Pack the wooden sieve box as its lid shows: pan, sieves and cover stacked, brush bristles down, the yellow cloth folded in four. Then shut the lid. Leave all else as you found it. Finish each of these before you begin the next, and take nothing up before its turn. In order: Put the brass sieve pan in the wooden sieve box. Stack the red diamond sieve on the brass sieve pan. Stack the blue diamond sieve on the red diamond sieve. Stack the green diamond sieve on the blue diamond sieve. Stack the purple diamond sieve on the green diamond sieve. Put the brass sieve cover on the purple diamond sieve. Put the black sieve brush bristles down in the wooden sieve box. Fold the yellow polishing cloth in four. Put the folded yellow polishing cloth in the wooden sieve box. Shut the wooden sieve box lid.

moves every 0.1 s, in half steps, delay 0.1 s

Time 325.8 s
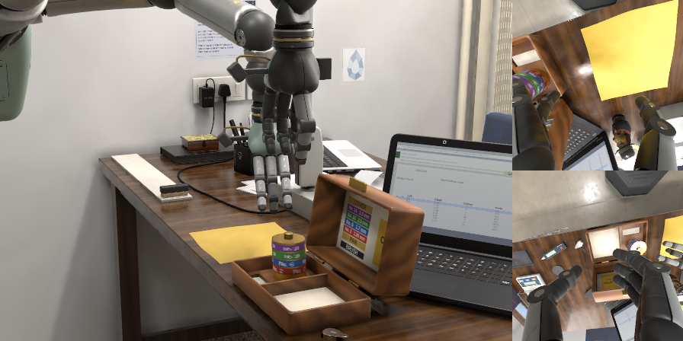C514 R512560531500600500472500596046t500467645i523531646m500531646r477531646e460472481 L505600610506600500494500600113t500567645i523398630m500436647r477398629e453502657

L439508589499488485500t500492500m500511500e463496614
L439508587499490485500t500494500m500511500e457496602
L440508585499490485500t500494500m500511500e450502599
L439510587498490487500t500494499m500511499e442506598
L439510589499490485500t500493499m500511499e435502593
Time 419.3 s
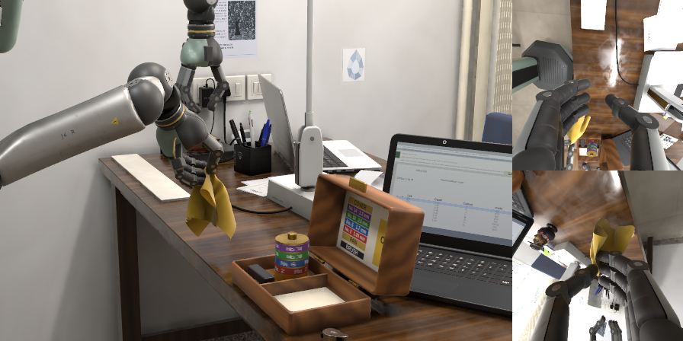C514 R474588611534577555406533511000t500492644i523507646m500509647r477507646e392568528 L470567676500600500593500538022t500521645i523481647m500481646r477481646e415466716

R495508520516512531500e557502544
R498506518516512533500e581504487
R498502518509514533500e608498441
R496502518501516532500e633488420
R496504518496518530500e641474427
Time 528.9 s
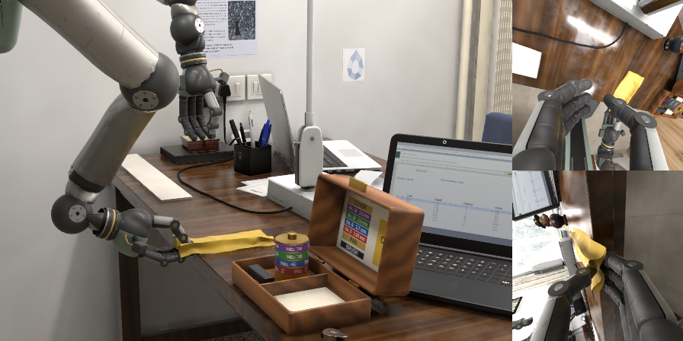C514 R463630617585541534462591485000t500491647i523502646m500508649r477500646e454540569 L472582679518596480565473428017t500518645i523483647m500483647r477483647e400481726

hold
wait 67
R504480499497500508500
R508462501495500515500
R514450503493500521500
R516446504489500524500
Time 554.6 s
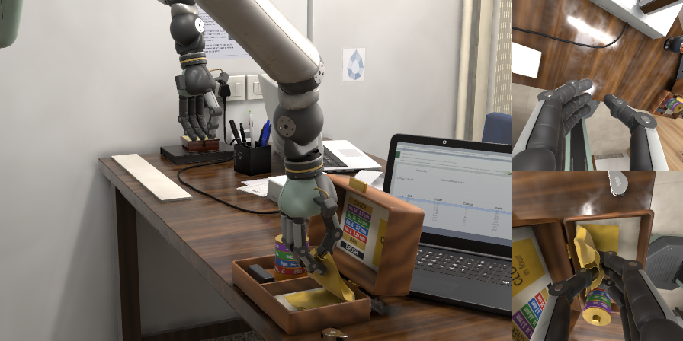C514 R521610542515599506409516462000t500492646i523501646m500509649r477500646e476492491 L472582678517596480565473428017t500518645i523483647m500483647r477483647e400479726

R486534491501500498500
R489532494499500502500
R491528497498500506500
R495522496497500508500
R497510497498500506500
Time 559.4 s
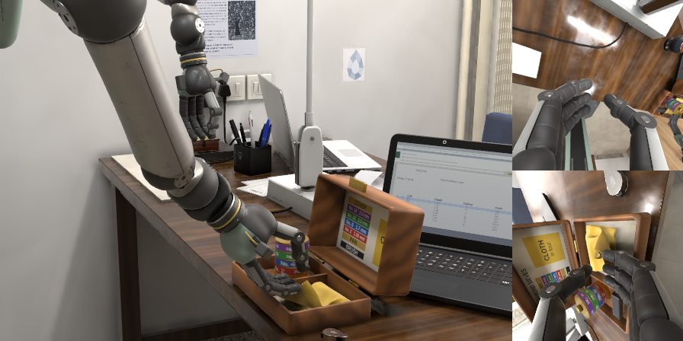C514 R511612537564572527434570473015t500483645i523515647m500515647r477515647e452501466 L472582678517596480565473428017t500518645i523483647m500483647r477483647e400480725

R494482498491500518500
R500484500489498526500
R504482499487498529500
R504482499486500533500
R504482499484500533500
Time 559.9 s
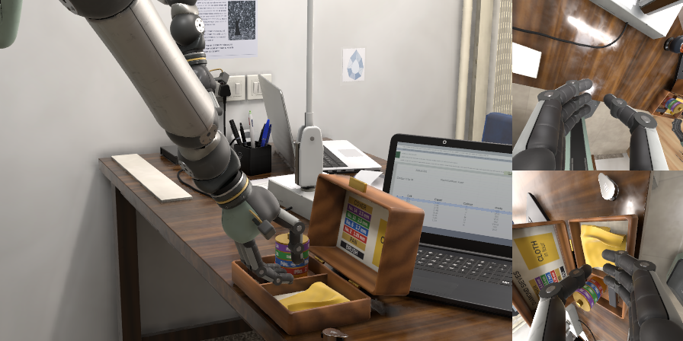C514 R510608537550583522423555468016t500482645i523516647m500516647r477516647e454496465 L472582678517596480565474428017t500518645i523483647m500483647r477483647e400480725

R506482500484500533500
R506482500486500533500
R507484498487500531500e549482547
R504488499489500526500
R504490501491502518500
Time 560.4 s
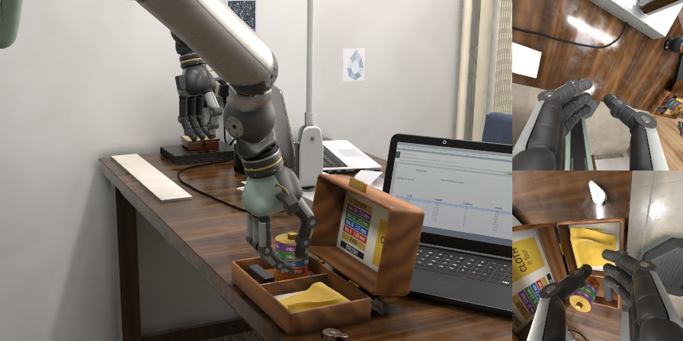C514 R511604536524597511411526462016t500482645i523516647m500516647r477516647e464491474 L472582678517596480565474428017t500518645i523483647m500483647r477483647e400480725

R500494500
hold
hold
R498498499
R500498500501500498500t500499500i500502500m500502500r500502500
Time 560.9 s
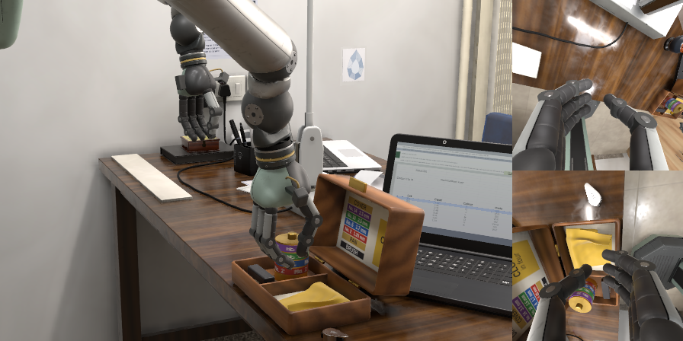C514 R511603536516598507409517462016t500482645i523516647m500516647r477516647e467490478 L472582678518596480565473428017t500518645i523483647m500483647r477483647e400480726

R507502505503500492500t500495500i500505500m500505500r500505500
R512506508505500485500t500492500i500509500m500508500r500509500
R519510513511500476500t500489500i500511500m500511500r500511500
R524512515513500471500t500488500i500512500m500512500r500512500
R524512515513500469500t500487500i500512500m500512500r500512500
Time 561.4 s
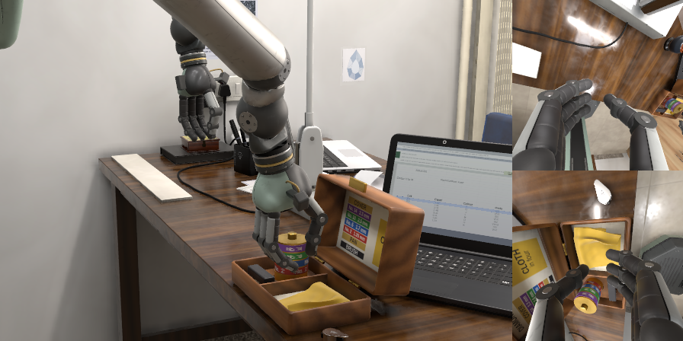C514 R515604538526596511411529463029t500476645i523523647m500523647r477523647e465492476 L472582679517596480565473428017t500518645i523483647m500483647r477483647e400480726

R526512516514500467500t500487500i500512500m500512500r500512500
R523512513513500469500
R521512512511500474500
R525514513508500484500
R529518515
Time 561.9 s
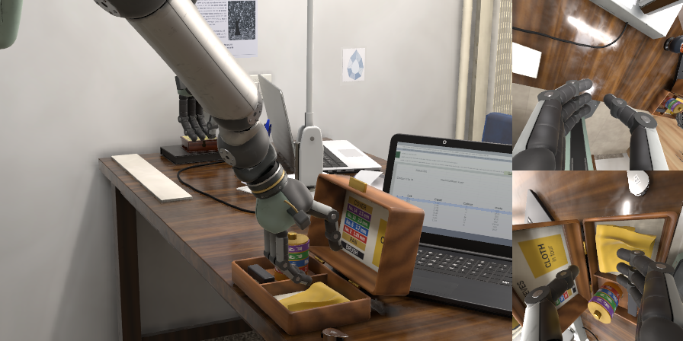C514 R523608542552583521423556468059t500461645i523538647m500537647r477538647e462499473 L472582678517596480565473428017t500518645i523483647m500483647r477483647e400480726

R529522515
R527522514
R516520510
R507520505
R500520500
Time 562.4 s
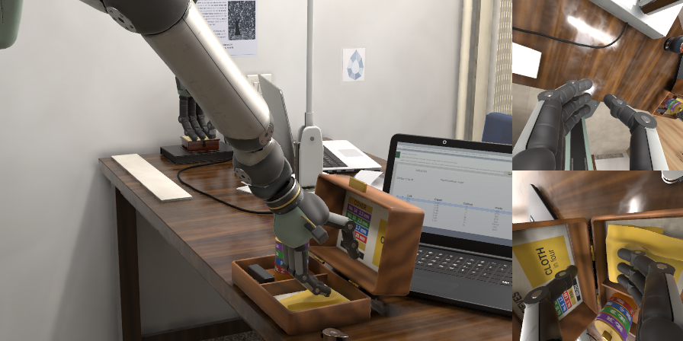C514 R530615545553582522424557469060t500460645i523538647m500538647r477538647e465503479 L472582678517596480565474428017t500518645i523483647m500483647r477483647e400480726

R498516499
R498508499
hold
hold
hold
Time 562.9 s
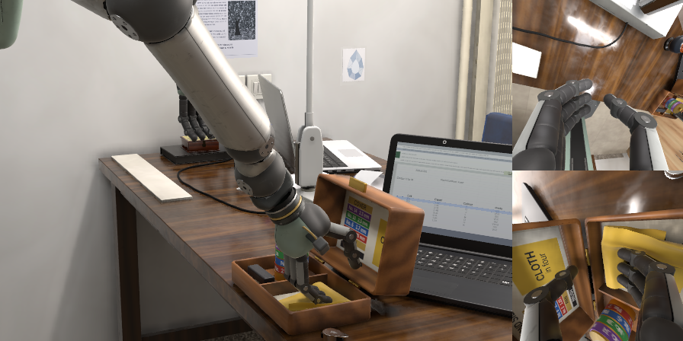C514 R530618546553582522424557468060t500460645i523538647m500538647r477538647e466504480 L472582678517596480565473428017t500518645i523483647m500483647r477483647e400480726

R502500501
R506502502
R507500505e512498515
R509498505
R509498505
R508498503
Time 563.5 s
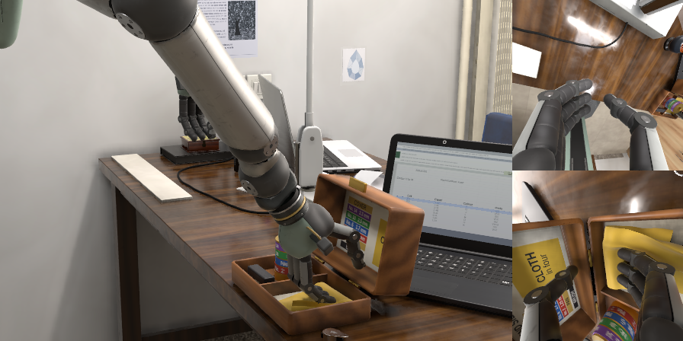C514 R532618546553582523424557468060t500460645i523538647m500538647r477538647e467504482 L472582678517596480565473428017t500518645i523483647m500483647r477483647e400480726

R504498501
hold
hold
R503498503
R509498505
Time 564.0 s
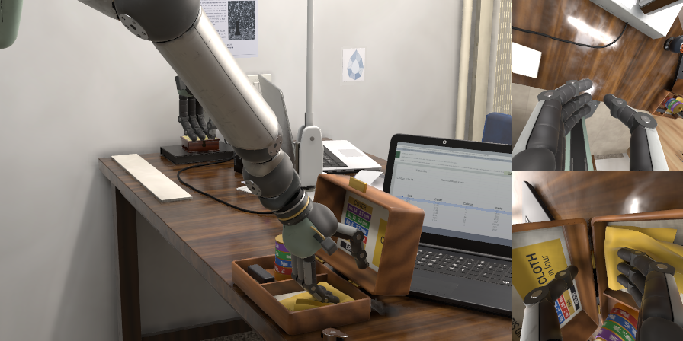C514 R533618547553582522424557468060t500460645i523538647m500538647r477538647e468504483 L472582678517596480565473428017t500518645i523483647m500483647r477483647e400480725

R511498506
R509496503
R504486501
R498478499t500502500i500498500m500498500r500498500
R489474496499500504500t500505500i500495500m500495500r500495500
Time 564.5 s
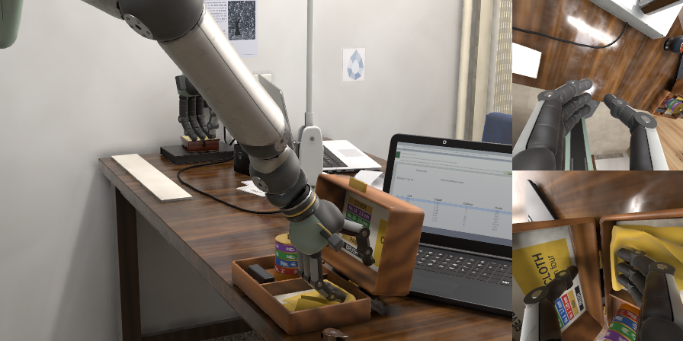C514 R536616548553582522424557469060t500460645i523538647m500538647r477538647e469504484 L472582678517596480565473428017t500518645i523483647m500483647r477483647e400480726

R481474493497500509500
R474472489493500514500t500505500i500495500m500495500r500495500
R469472487491500518500t500506500i500494500m500494500r500493500
R464472483491500520500t500509500i500491500m500492500r500491500
R459474479490500522500t500511500i500489500m500489500r500489500
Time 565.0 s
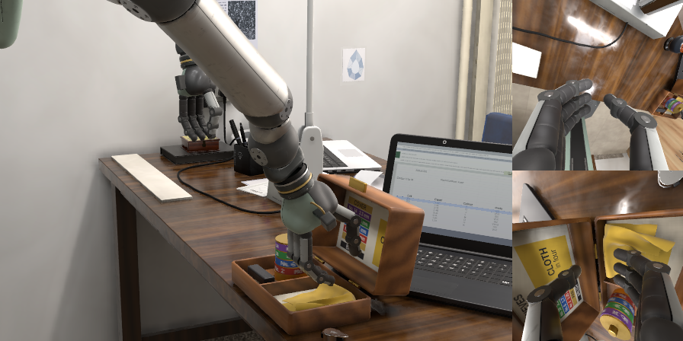C514 R530610545543588518418547466047t500467645i523531647m500531647r477531647e468498481 L472582678517596480565473428017t500518645i523483647m500483647r477483647e400480726

R457476478490500522500t500512500i500488500m500488500r500488500
R455480478490500522500t500512500i500489500m500488500r500493500
R453482477490500522500t500506500i500494500m500495500r500493500
R455482478493500521500t500506499i500495499m500495499r500495499
R458484481493500519500t500504498r500495499
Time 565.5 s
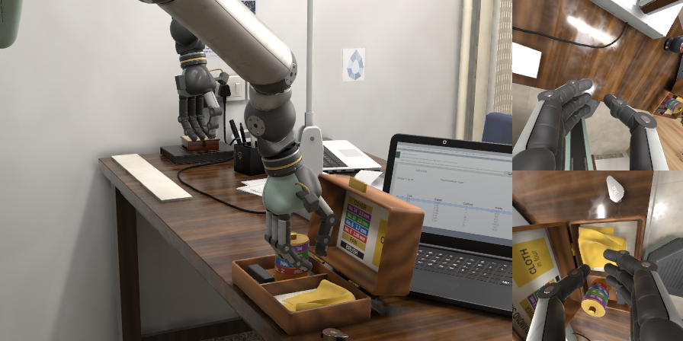C514 R517604539525596510411527463020t500480645i523517647m500517647r477518647e467493478 L472582678517596480565473428017t500518645i523483647m500483647r477483647e400480725

R467486484493500514500t500502500i500498500m500498500r500498500
R480492491t500503499i500499500m500499500r500498499
R493498495499500504500t500506498i500497499m500498499r500497499
Rt500501500i500499500m500499500r500500499
Rt500499501r500501500
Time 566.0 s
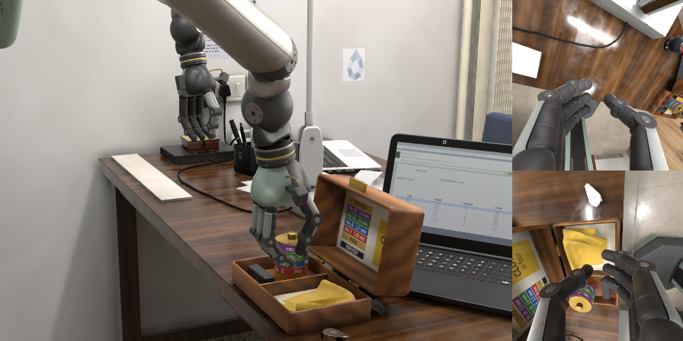C514 R512602536516598507409517462012t500485644i523514646m500515646r477514646e467491477 L472582678517596480565473428017t500518645i523483647m500483647r477483647e400480726

R499498502501498498500t500495502i500504501m500503501r500504501
R506500500505498493500t500492501i500507500m500506500r500507501
R513506500510498489500t500490500i500510500m500510500r500510500e488500485
R522510499519496483500t500488500i500511500m500511500r500511500
R530512500523496478500t500488500i500512500m500512500r500512500
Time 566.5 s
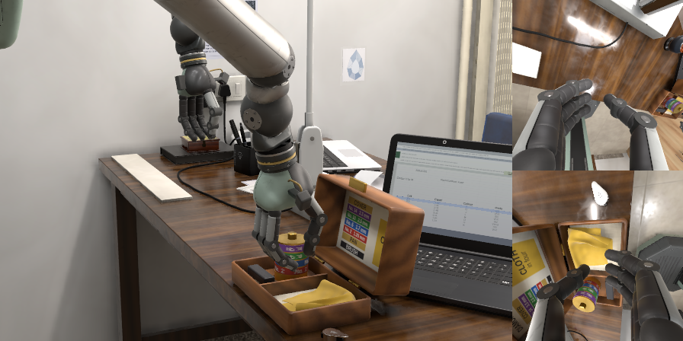C514 R514603537521597512411525462026t500478645i523521647m500521646r477521646e466491476 L472582678517596480565473428017t500518645i523483647m500483647r477483647e400480726

R532514499526496475500t500487500i500512500m500512500r500512500
R534512499526494475500t500490500i500510500m500510500r500510500
R528512499523494476500
R523514500520496480500
R519518500511498487500t500498500
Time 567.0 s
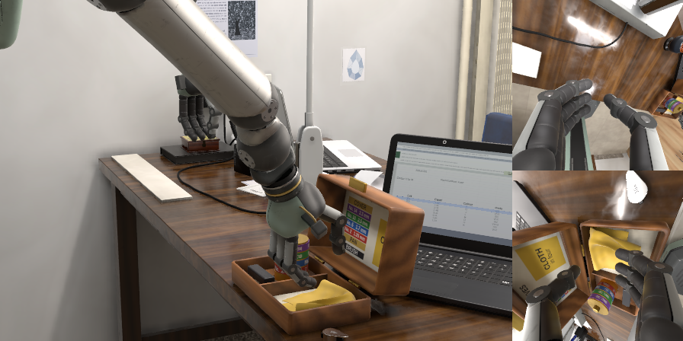C514 R523607537539586534420550466053t500464645i523535647m500535647r477535647e458495469 L472582678518596480565473428017t500518645i523483647m500483647r477483647e400480726

R516522502504500495500
R514524503
R511526504
R506524500
R503520499
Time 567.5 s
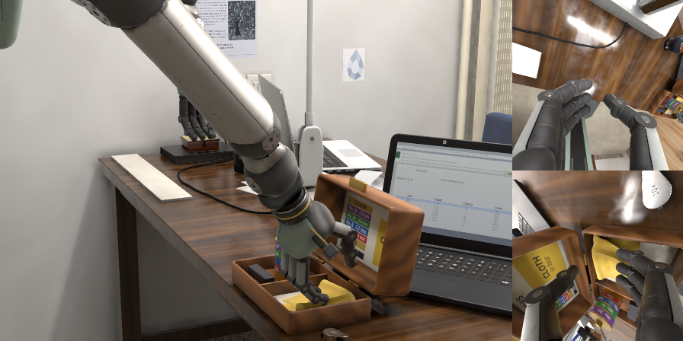C514 R528614538542583537422554467055t500463645i523536647m500536647r477536646e459500471 L472582678517596480565474428017t500518645i523483647m500483647r477483647e400480725

R499518497
R498514499
R497508501
hold
hold
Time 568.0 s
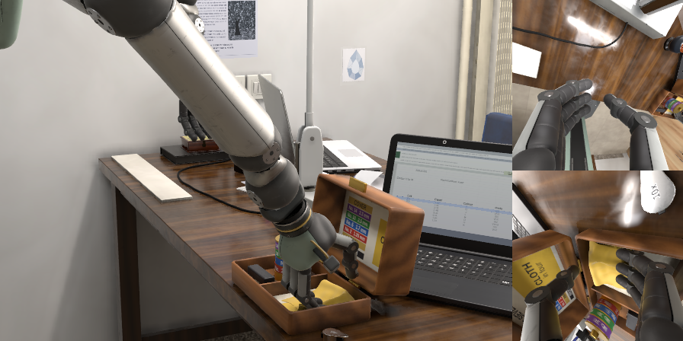C514 R528618537542583537422554467055t500463645i523536647m500536647r477536646e461502474 L472582678517596480565474428017t500518645i523483647m500483647r477483647e400480726

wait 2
R498500499
R498504499
R492502497
R487498495
R485498495
R487496495
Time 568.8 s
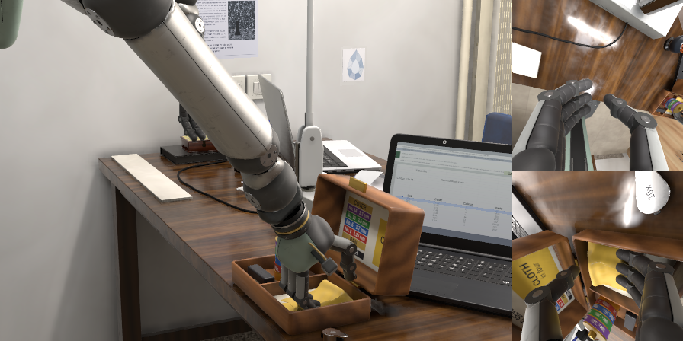C514 R527619537542583537422554467055t500463645i523536647m500536647r477536646e460502473 L472582678517596480565474428017t500518645i523483647m500483647r477483647e400480725

R492486499499502497500
R499476504497502497500
R504472508494504498500
R507472509494504498500e513486507
R514474515491506497500
